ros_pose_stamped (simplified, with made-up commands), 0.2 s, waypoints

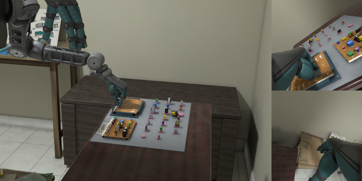R 633 -70 506, 0 0 -100, 100 0 0, 96, tips 15 -12 123, 21 106 124, 4 106 125, -13 107 122. L 213 607 38, 1 1 -100, -86 -52 -1, 0, tips 14 -46 123, 17 -55 126, 6 -44 67, -10 -41 60. Base. Camera 1262 -611 682, -58 74 -34, 78 62 2
right_pose: {position: {x: 0.6332, y: -0.0699, z: 0.5060}, orientation: {x: -0.707, y: -0.707, z: -0.001, w: 0.000}}
right_gripper: {position: 0.0960}
right_thumb: {thumb_x: 0.0150, thumb_y: -0.0120, thumb_z: 0.1231}
right_index: {index_x: 0.0211, index_y: 0.1056, index_z: 0.1242}
right_middle: {middle_x: 0.0040, middle_y: 0.1063, middle_z: 0.1253}
right_ring: {ring_x: -0.0125, ring_y: 0.1067, ring_z: 0.1216}
left_pose: {position: {x: 0.2131, y: 0.6068, z: 0.0377}, orientation: {x: -0.871, y: 0.491, z: -0.004, w: 0.005}}
left_gripper: {position: 0.0000}
left_thumb: {thumb_x: 0.0137, thumb_y: -0.0456, thumb_z: 0.1233}
left_index: {index_x: 0.0170, index_y: -0.0554, index_z: 0.1265}
left_middle: {middle_x: 0.0062, middle_y: -0.0438, middle_z: 0.0668}
left_ring: {ring_x: -0.0101, ring_y: -0.0413, ring_z: 0.0598}
base: {forward: 0.0000, left: 0.0000, turn_left: 0.000}

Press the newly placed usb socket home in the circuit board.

right_pose: {position: {x: 0.6324, y: -0.0711, z: 0.5063}, orientation: {x: -0.707, y: -0.707, z: 0.000, w: 0.000}}
right_thumb: {thumb_x: 0.0149, thumb_y: -0.0120, thumb_z: 0.1231}
left_pose: {position: {x: 0.2138, y: 0.6078, z: 0.0457}, orientation: {x: -0.872, y: 0.490, z: -0.002, w: 0.000}}
left_thumb: {thumb_x: 0.0161, thumb_y: -0.0512, thumb_z: 0.1216}
left_index: {index_x: 0.0182, index_y: -0.0446, index_z: 0.1230}
left_middle: {middle_x: 0.0062, middle_y: -0.0438, middle_z: 0.0688}
left_ring: {ring_x: -0.0101, ring_y: -0.0413, ring_z: 0.0603}
base: {forward: 0.0001, left: -0.0001, turn_left: 0.000}
